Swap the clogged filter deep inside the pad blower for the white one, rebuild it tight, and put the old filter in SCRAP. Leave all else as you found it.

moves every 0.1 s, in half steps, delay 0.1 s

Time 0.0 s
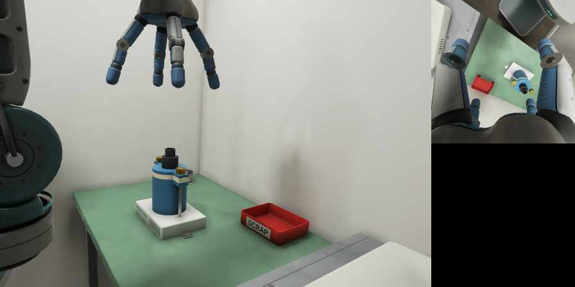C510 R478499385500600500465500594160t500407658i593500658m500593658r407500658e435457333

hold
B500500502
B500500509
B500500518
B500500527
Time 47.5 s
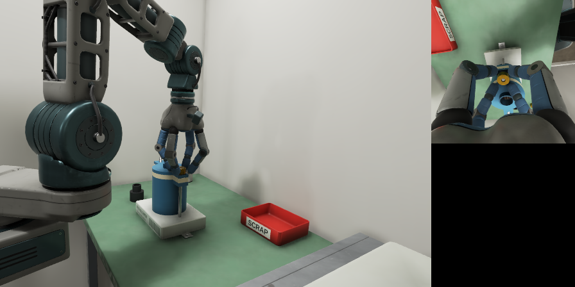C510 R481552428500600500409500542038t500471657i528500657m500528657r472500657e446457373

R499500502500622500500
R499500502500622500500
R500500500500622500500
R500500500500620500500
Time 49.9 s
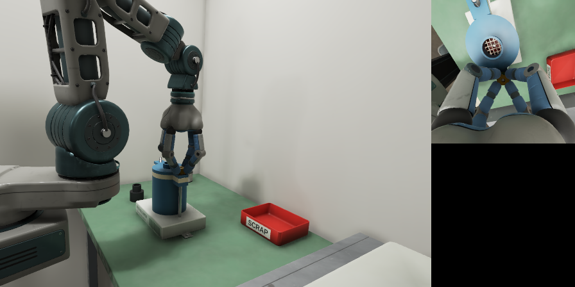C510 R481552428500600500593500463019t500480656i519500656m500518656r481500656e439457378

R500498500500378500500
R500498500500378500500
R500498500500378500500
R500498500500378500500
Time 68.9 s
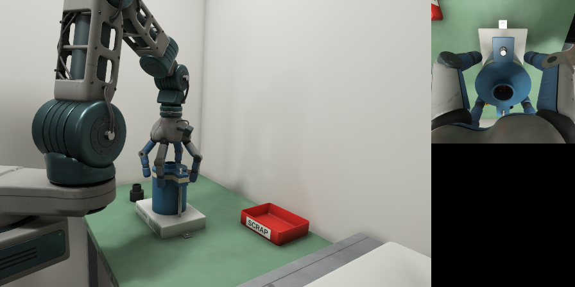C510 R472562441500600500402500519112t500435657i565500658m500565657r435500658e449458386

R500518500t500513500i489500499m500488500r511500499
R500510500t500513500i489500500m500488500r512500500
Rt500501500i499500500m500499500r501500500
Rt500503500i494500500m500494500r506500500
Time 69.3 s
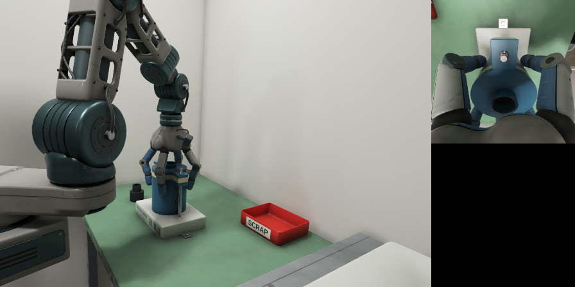C510 R472567441500600500402500519093t500445657i556500657m500557657r444500657e450459389

Rt500509499i486500498m500485498r514500498
Rt500515497i477500496m500477496r523500496
R500498500
R500484500t500513498
R500468500
R500442500
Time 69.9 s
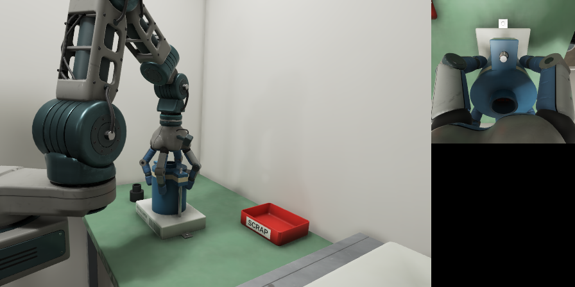C510 R472567441500600500402500519090t500446657i555500657m500555657r445500657e450459388

R500420500
R500408500
R501406503
R505406509
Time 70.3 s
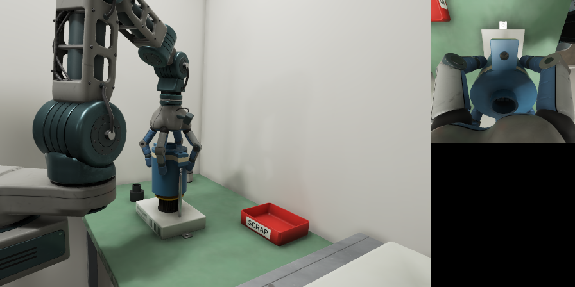C510 R472552441500600500402500519090t500446657i555500657m500555657r445500657e446457381

R510408517
R522428540e515502526
R536454563
R549490584
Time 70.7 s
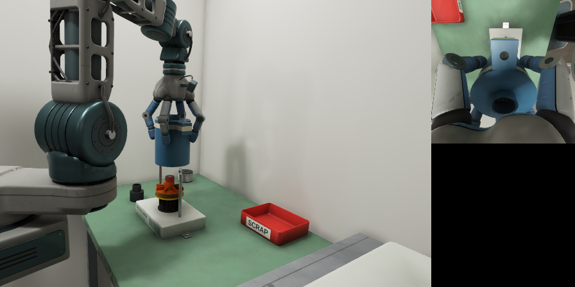C510 R475533446500600500402500519090t500446657i555500657m500555657r445500657e446457380

R555516600
R554538602
R553554595
R548572581
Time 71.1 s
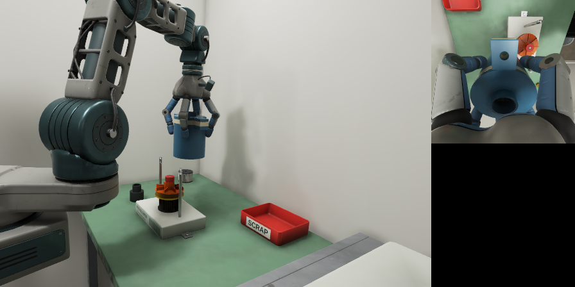C510 R484534462499600499402499519090t500446657i555500657m500555657r445500657e454461401

R539588571
R529604554
R521612537
R512610523
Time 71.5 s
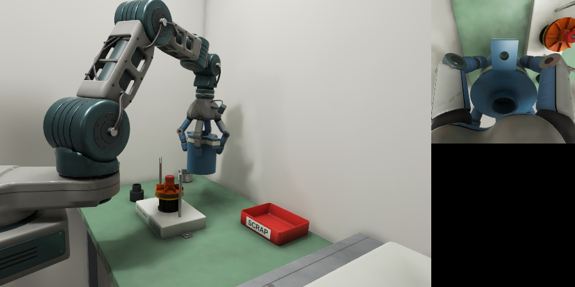C510 R494553480499600499402499519090t500446657i555500657m500555657r445500657e461470419

R509600510
R503572503
R500544500t500510499i485500498m500484498r515500498
R498520499t500503500i495500500m500495500r505500500
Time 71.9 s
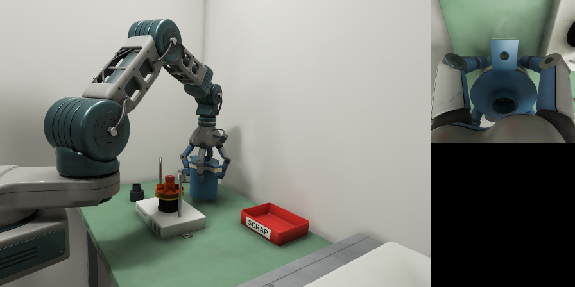C510 R496574483499600499402500519090t500446657i555500657m500555657r445500657e465477426

R499508497t500499500i501500500m500501500r499500500
Rt500497500i503500500m500503500r497500500
Rt500495500i505500500m500505500r495500500
R500500500t500489500i511500500m500511500r489500500
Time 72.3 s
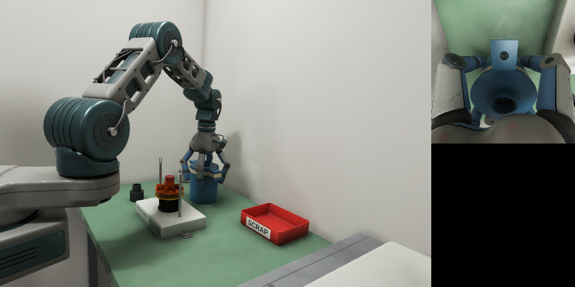C510 R495576483500600500402500519094t500444657i556500657m500558657r443500657e465478427

Rt500491500i509500500m500508500r492500500
Ri506500500m500505500
Rm500501500r498500500
Rt500495502i511500500m500505501r489500500
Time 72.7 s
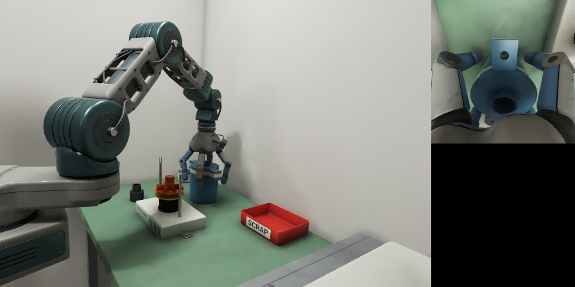C510 R495577483500600500402500519113t500434657i566500657m500566658r435500657e465478427

Rt500486503i530500497m500514502r470500497
Rt500479501i542500491m500522500r458500491
Rt500479499i546500483m500522499r454500482
Rt500486498i533500482m500515498r466500482
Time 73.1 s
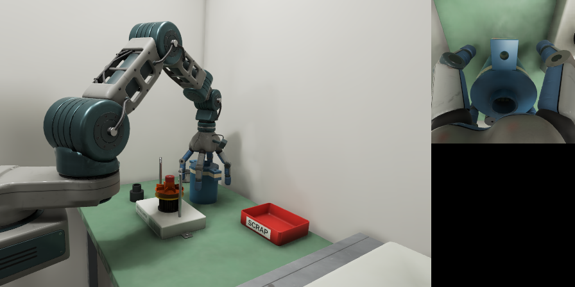C510 R495577483500600500402500519139t500421660i590500656m500578659r410500656e465478427

Rm500508499
Ri508500493r492500494
hold
R500496500
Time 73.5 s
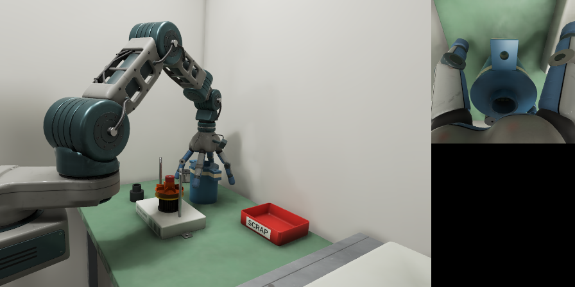C510 R495577483500600500402500519160t500407658i623500639m500593657r376500638e465478427

R500484500
R500466500
R500442500
R500422500
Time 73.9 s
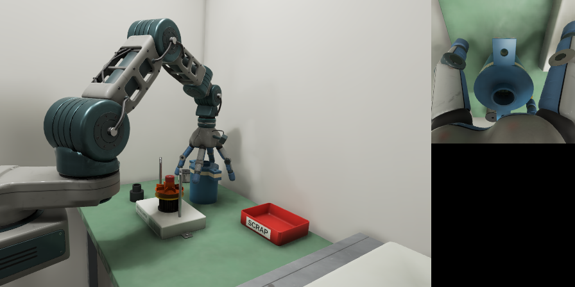C510 R495572483500600500402500519160t500407658i624500638m500594658r376500638e465477426

R498412499500502500500
R495414496500512500500t500507500m500493500
R491424485500538500500t500512500m500488500
R488438473500566500500t500511500m500489500e485476465
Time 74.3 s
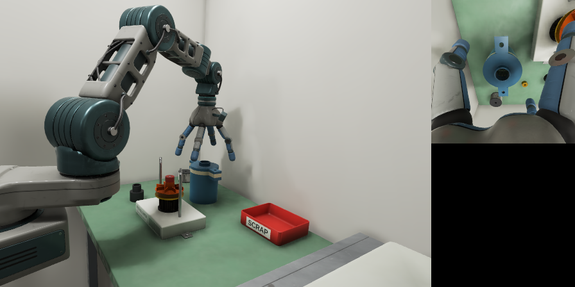C510 R495556483500600500403500523160t500408658i624500638m500592658r376500638e462471422

R479456463499590502500t500511499m500489499e482476460
R475472457499604502500t500511500m500489500e481474459
R475486457499612502500t500511500m500489500e478474460
R475494457499612502500t500512500m500489500e480478461
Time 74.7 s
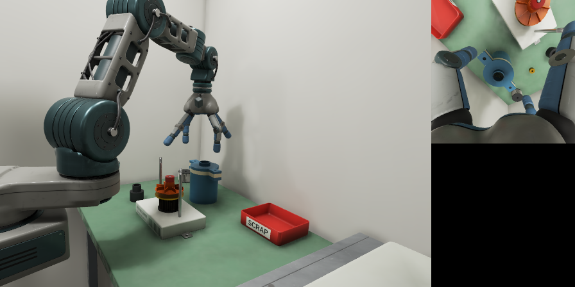C510 R491545475500600500441500581131t500426658i624500638m500576658r376500638e458466413

R476498455499612502500t500511500m500489500e480480461
R475498457500612500500t500511500m500489500e480482461
R473498456499612502500t500512500m500489500
R474498454499612502500t500512500m500489500
